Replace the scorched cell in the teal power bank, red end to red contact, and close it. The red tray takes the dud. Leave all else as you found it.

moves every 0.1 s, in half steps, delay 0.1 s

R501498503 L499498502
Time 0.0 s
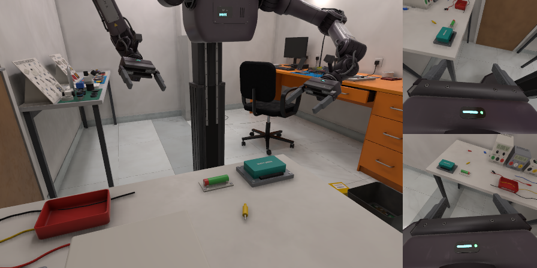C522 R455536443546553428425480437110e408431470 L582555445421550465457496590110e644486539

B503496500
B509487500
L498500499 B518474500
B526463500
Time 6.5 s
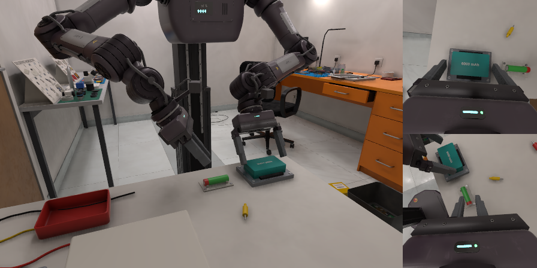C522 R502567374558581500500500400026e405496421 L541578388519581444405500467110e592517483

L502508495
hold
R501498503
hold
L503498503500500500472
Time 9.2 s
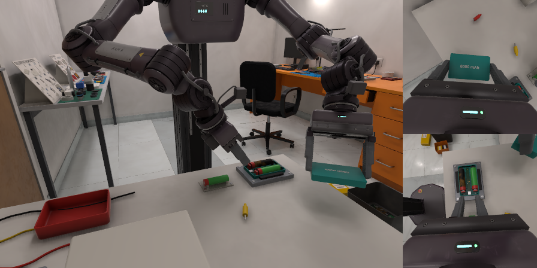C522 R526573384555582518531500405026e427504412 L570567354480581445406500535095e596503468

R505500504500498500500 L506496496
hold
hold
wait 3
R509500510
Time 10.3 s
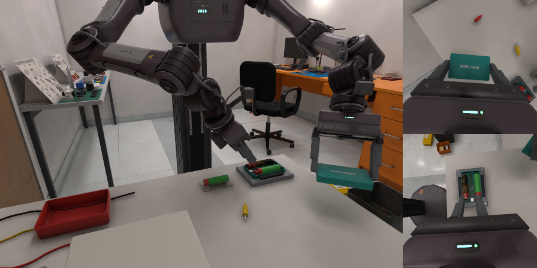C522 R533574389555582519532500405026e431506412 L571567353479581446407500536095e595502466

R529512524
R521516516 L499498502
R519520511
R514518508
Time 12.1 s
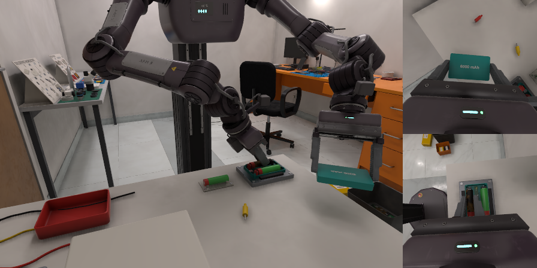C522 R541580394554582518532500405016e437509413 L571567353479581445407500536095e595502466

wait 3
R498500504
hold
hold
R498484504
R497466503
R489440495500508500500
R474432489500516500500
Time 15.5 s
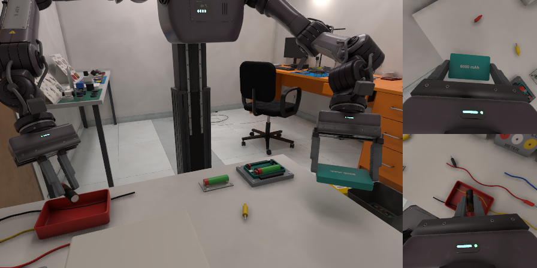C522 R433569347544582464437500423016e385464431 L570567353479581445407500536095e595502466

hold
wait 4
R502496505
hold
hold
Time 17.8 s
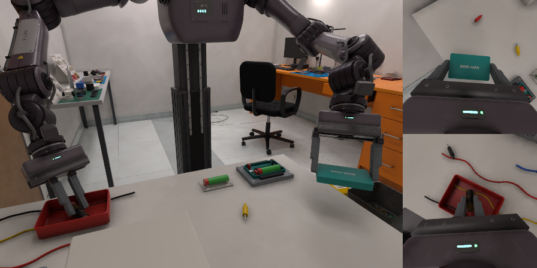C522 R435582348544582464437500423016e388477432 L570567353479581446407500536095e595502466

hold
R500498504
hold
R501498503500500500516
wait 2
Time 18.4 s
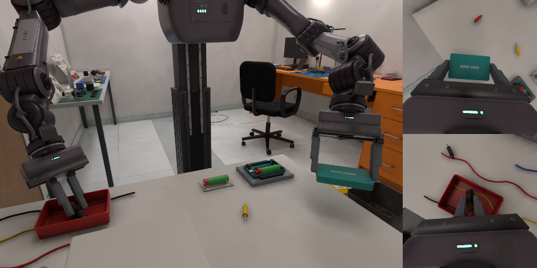C522 R435582348544582464437500422017e388478432 L570567353479581445407500536095e595502466

hold
hold
hold
R500488504
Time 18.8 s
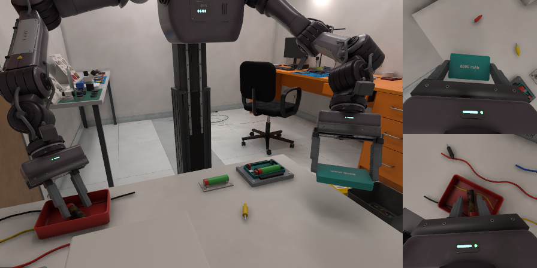C522 R435582348544582464437500422032e388478432 L570567353479581445407500536095e595502466

R500472504
R508452506500494500500
R523432512500480500500
R547438523500470500500
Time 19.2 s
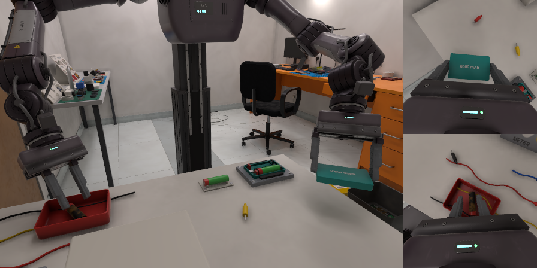C522 R437572349547582467442500418032e386469431 L570567353479581445407500536095e595502466

R576466531500466500500
R596488540500462500500
R602494541500462500500
R600496542500464500500
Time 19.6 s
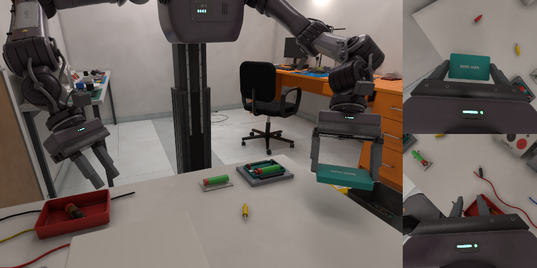C522 R456568356554582481467500406032e388474429 L570567353479581446407500536095e595502466

R600496542500464500500
R599496544500462500500
R598496541500462500500
R598498541500464500500
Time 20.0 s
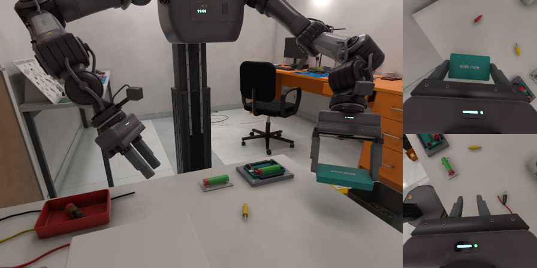C522 R478568365557582497495500400032e396485424 L570567353479581445407500536095e595502466

R598496541500464500500
R591500541500466500500
R582508537500468500500
R561518529500472500500
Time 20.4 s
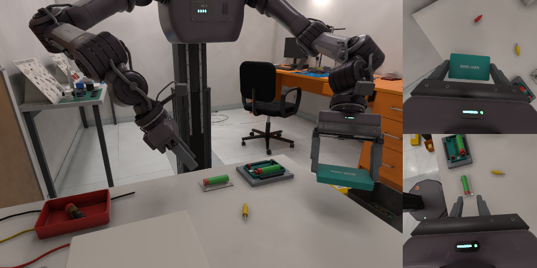C522 R500569374555582514525500403032e408494416 L571567353479581445407500536095e595502466

R538524519500480500500
R517522510500488500500
R504514506
hold
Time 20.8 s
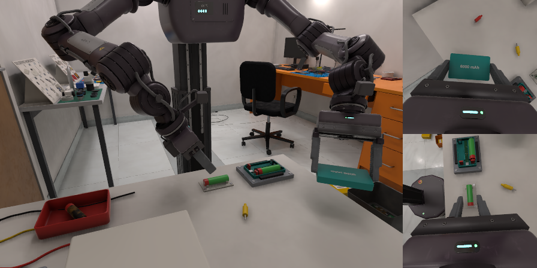C522 R504573376554582518532500405032e414497414 L570567353479581446407500536095e595502466

R499500502500500500500
hold
hold
hold
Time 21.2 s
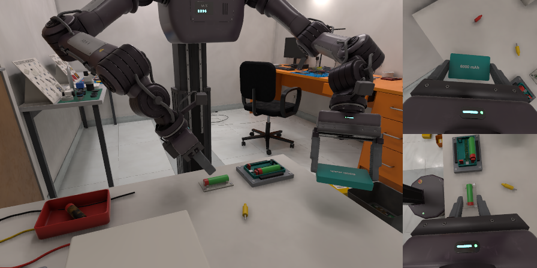C522 R503574376554582518532500405032e414497413 L571567353479581446407500536095e595502466

hold
R508510506
R516522509
R521528512e526524501
R522528510
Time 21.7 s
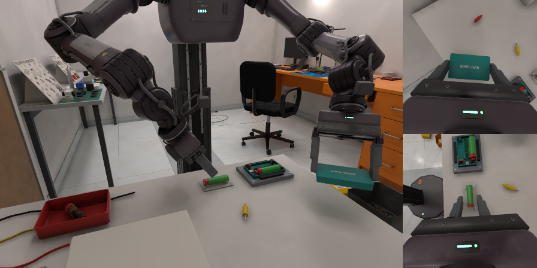C522 R506577377554582518533500405032e417500414 L570567353479581445407500536095e595502466

R519524511
R512518508
R506508505
hold
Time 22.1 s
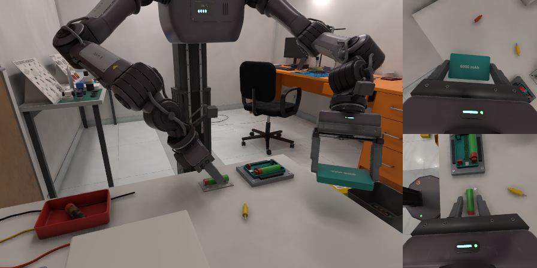C522 R509582378554582518532500405032e420502414 L571567353479581445407500536095e595502466

hold
hold
R499498502500500500468
hold
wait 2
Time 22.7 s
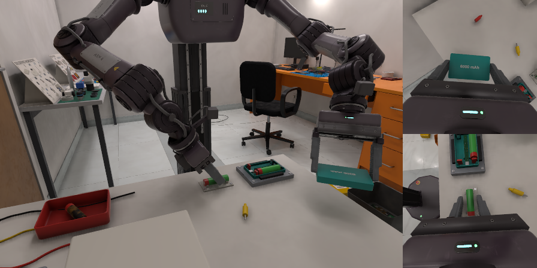C522 R509582378554582518532500405020e420502414 L571567353479581445407500536095e595502466

hold
hold
hold
R501498503
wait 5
R502500501
hold
R501500503
hold
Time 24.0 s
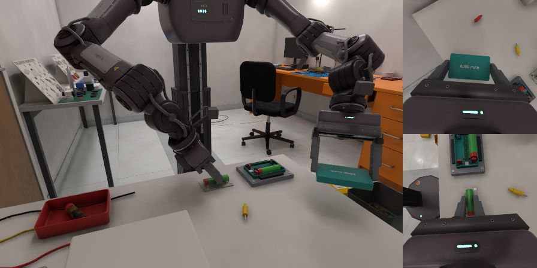C522 R509582378554582518532500405017e420502414 L570567353479581445407500536095e595502466

R501496503
R501486503
R503468503
R512446508
R526434516
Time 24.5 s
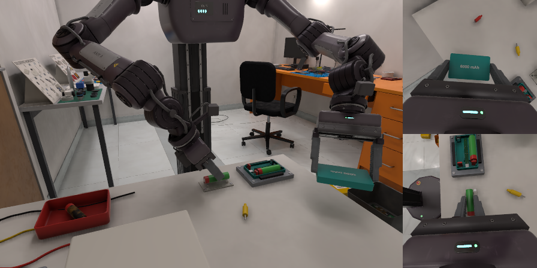C522 R510578378554582518532500405017e419500413 L570567353479581445407500536095e595502466

R554454531
R582480541
R591496547
R589498546
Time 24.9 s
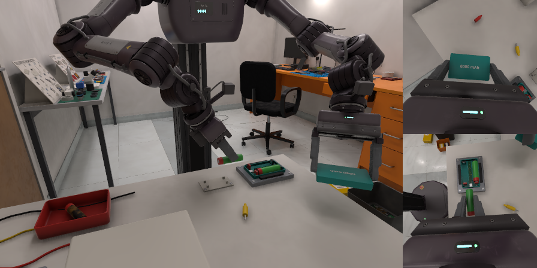C522 R524570385554582519533500405017e426503411 L570567353479581445407500536095e595502466

R580502542
R565508536
R539518522
R517524510
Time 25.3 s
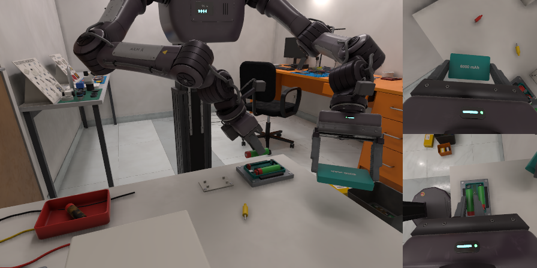C522 R540571393554582519533500405017e435507411 L571567353479581445407500536095e595502466

R504518506
R498508504
hold
hold
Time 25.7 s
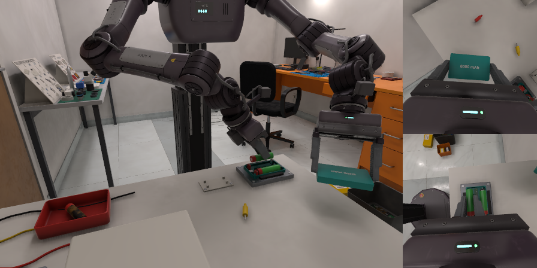C522 R541575394554582518532500405017e436508412 L571567353479581445407500536095e595502466

hold
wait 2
R499504502
R499508502
R501512503
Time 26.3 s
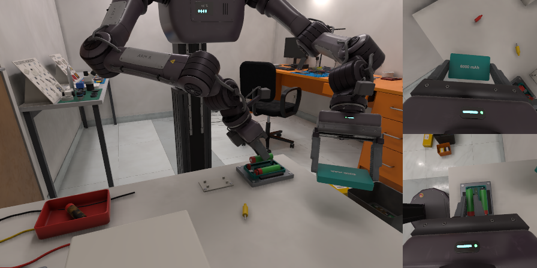C522 R541576394554582518533500405017e436508412 L571567353479581445407500536095e595502466

R499514502
R499516502
R501516503
R501518503e513510506
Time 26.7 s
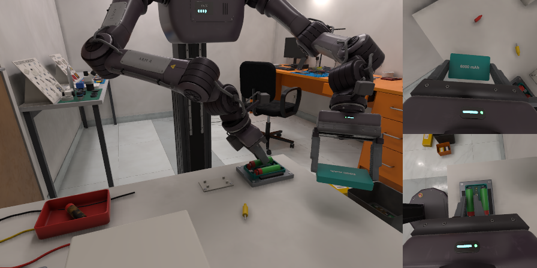C522 R541578394555582518533500405016e437508412 L570567353479581445407500536095e595502466

R501524503
R501518503
hold
R501508503
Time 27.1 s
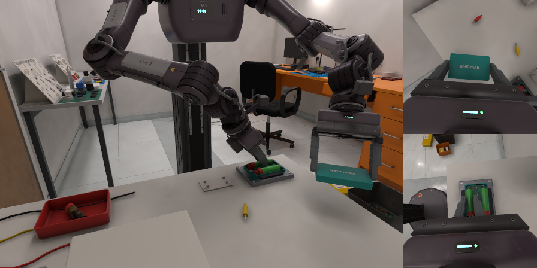C522 R541580394555582518532500405016e437509413 L570567353479581445407500536095e595502466

R501500503
hold
hold
hold
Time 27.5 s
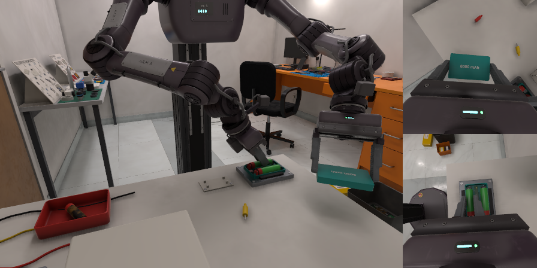C522 R541580394554582519533500405016e437509413 L571567353479581445407500536095e595502466

R501498503
R501500503499500502510
R501500503499500502509
hold
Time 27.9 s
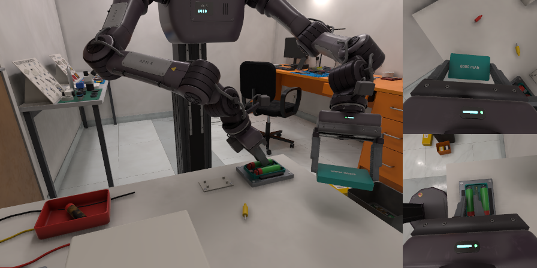C522 R541580394554582518533500405025e438509413 L571567353479581445407500536095e595502466

hold
R499496502
R497486501
R496472500
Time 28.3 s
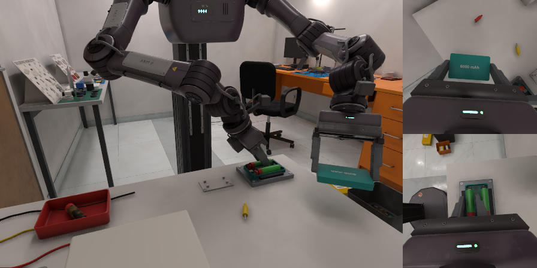C522 R541579394553582518533500405025e437509413 L571567353479581445407500536095e595502466

R490450498500506500500
R482434492501512498500 L498498504
R457448479501514498500 L492498512500496500500
R431472467500516500500 L484500521500488500500
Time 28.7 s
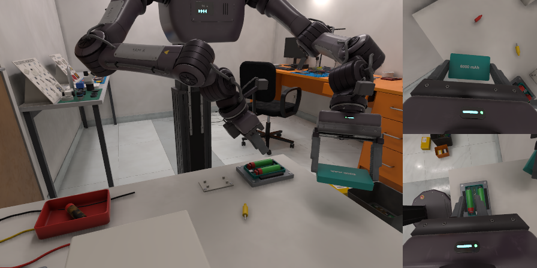C522 R534567390555582513524500403025e430506412 L570567354480581445406500534095e595503467

R419488460500518500500 L469500535498478499500e497534536
R418496459501518498500 L457498547498470499500e493542545
R417500461501516498500 L455500557500464500500
R421500461500516500500 L454500558500462500500
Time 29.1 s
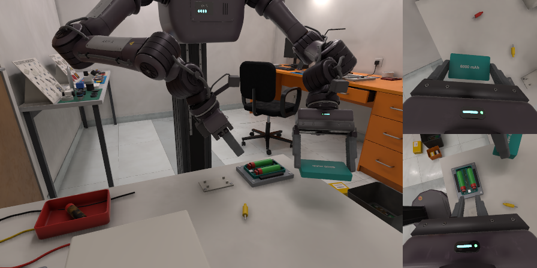C522 R518566381557582507512500401025e415500416 L562567363492581442401500514095e595511477

R430500465500514500500 L454502558500462500500
R441500470498512499500 L453502556500464500500
R455500478500510500500 L452502558500464500500
R471498487500508500500 L454502558500464500500
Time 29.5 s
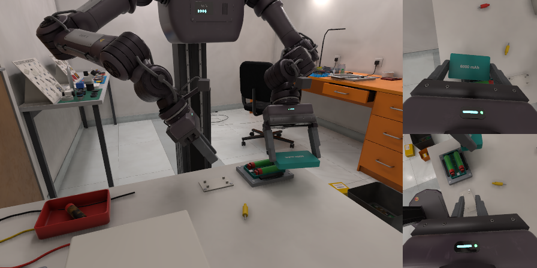C522 R503566374558581501502500400025e407495419 L550568377511581443402500481095e592517484

R485500494e498504505 L454506558500470500500
R494500499 L458512556500478500500
L471524540
L485530519500498500500
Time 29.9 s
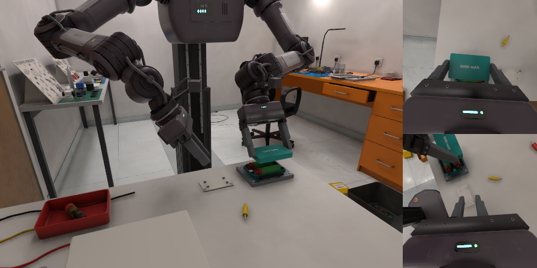C522 R502566373558581500501500400025e406495420 L542571387519581445405500468095e592517484

L495522506
L498510504
hold
hold
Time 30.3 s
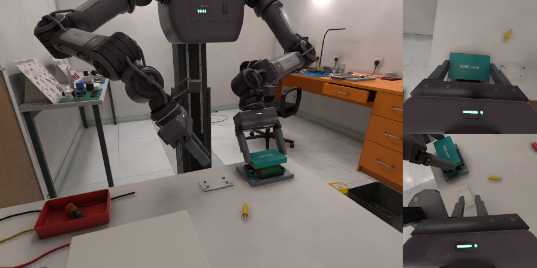C522 R502566373558582500501500400025e406495420 L541574388519581445405500468095e592517484

hold
L501506503
L499512502
L499514502
L501512503
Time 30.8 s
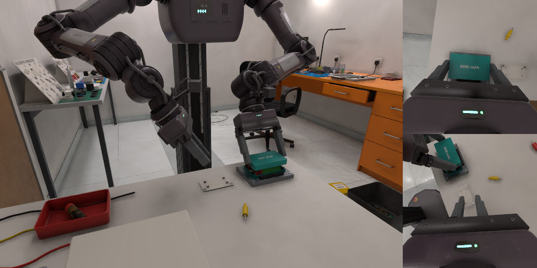C522 R502566373558582500501500400025e406495420 L541576388519581445405500468095e592517483

L502512501
L501514503
L501514503
L501514503
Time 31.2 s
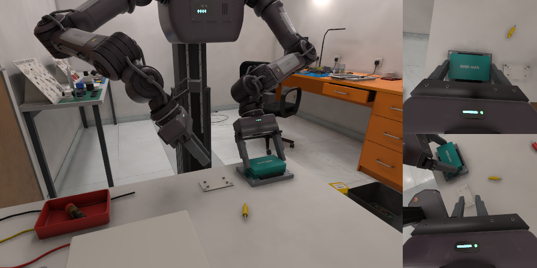C522 R502566373558582500501500400025e406495420 L541579387519581444405500468095e592516482

L503522503
L503526503
L501526503
hold
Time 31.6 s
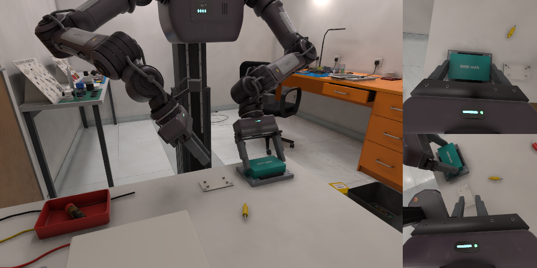C522 R502566374558582500501500400025e406496420 L541579388519580444405500468095e592516482

L501514503
L501502503
L501500503
hold
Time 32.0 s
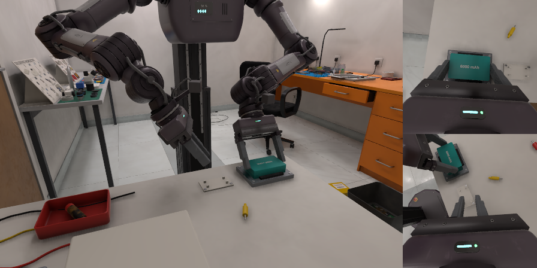C522 R502567373558582500501500400025e406496420 L541579388519581444405500468095e592516482

hold
hold
L501500503500500500515
hold
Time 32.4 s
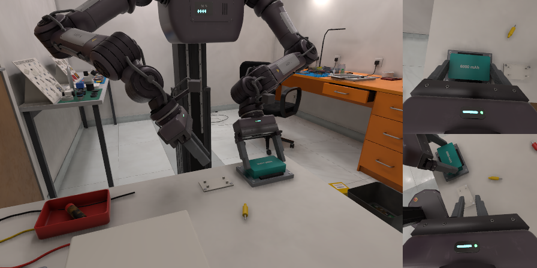C522 R502566373558582500501500400025e406495420 L541579388519581444405500468095e592516482

hold
R501498503
hold
hold
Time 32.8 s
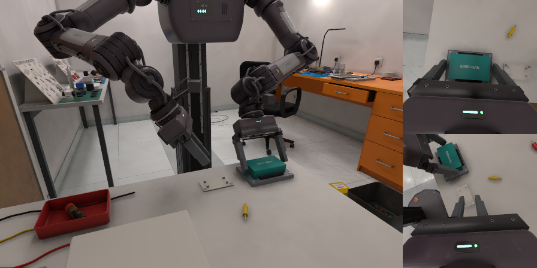C522 R502566373558582500501500400025e406495420 L541580388519581444405500468110e592516482

L501496503
L499488508
L496478518
L491458529
L488440536
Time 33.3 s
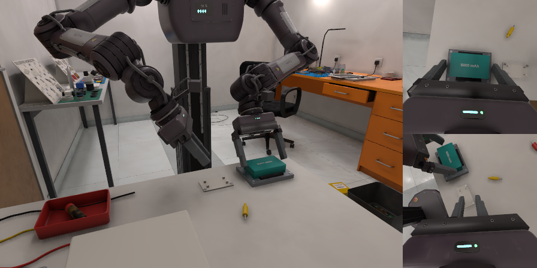C522 R502566373558582500501500400025e406495420 L540576390519581444405500468110e594516484

L488428543
L486426546
L488432541
L492444534
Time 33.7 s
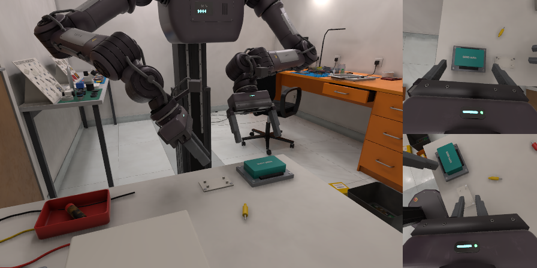C522 R502566373558582500501500400025e406495420 L537560399519581444405500468110e594518490

L493458525
L494472519
L497482512
hold
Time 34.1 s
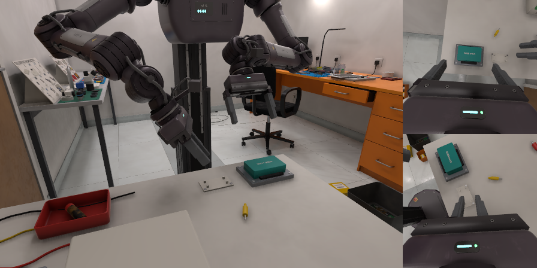C522 R502566373558582500501500400025e406495420 L535552404519581444405500468110e593520493

hold
L501498503
hold
hold
hold
